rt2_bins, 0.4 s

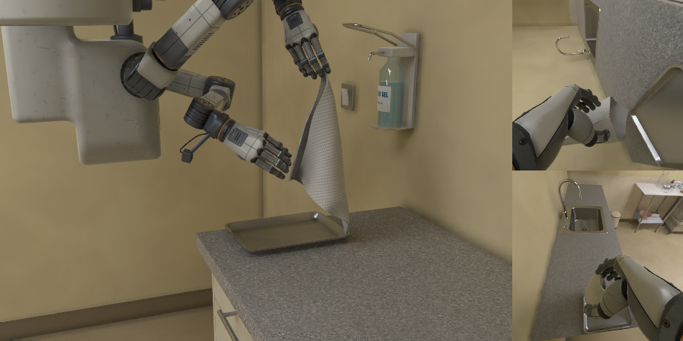R 465 -244 435, 50 -4 -86, -39 -90 -19, 65, tips 15 7 124, 21 87 125, 4 87 125, -12 88 122, -27 89 109. L 334 -260 196, 78 10 -62, -13 99 0, 50, tips 15 -14 125, 21 -79 125, 4 -80 126, -12 -80 122, -27 -82 109. Camera -112 -1451 532, 31 92 -26, 95 -32 -1

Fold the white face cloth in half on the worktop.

0 128 128 128 128 128 128 83 128 128 128 128 128 128 128 128 128 128 128 128 128 128 128 128 128 128 128 128 128 121 128 128 128 128 128 128 128 128 128 128 128 128 128 128 128
